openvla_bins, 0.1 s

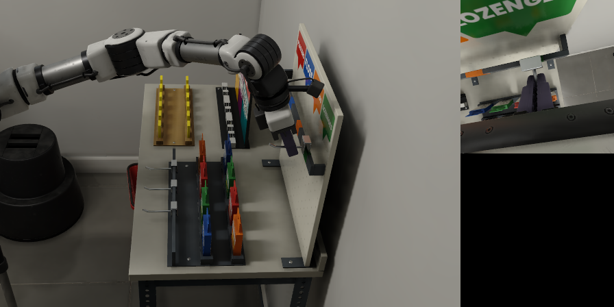R 125 -11 1126, 33 73 60, 8 61 -79, 3. Base. Camera 971, 6 -79 -61

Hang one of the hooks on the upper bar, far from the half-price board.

129 128 128 128 128 128 0 128 128 128
